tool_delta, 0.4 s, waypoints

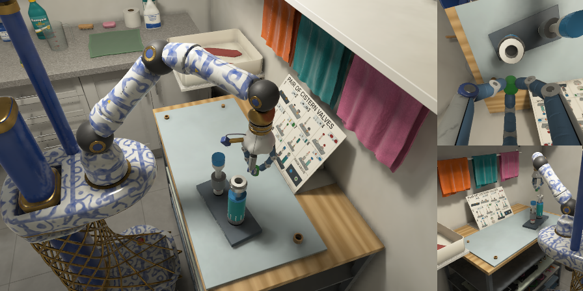R 110 678 608, 1 100 -1, 39 1 92, 17, tips 0 -15 146, 15 9 146, -15 8 146. Base. Camera 1815, 0 70 72, 100 0 0

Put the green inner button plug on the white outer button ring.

R522489505501501500485t500515491i480489487m521488487 B500500500
